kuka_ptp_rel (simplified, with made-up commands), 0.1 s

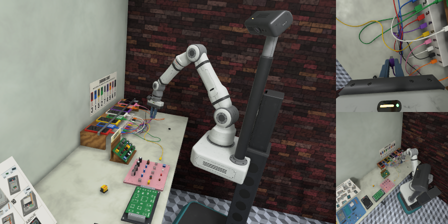R joints 11 35 107 13 38 -110, 580 -73 917, 5 13 -99, 100 -4 4, 13. Torso joints 532. Base. Camera -156 1207 1549, 40 -84 -37, -87 -47 12

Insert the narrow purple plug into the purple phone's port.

PTP_REL {A1 -0.40, A2 0.04, A3 -1.26, A4 -1.79, A5 -2.18, A6 9.85}
GRIP(0.0)
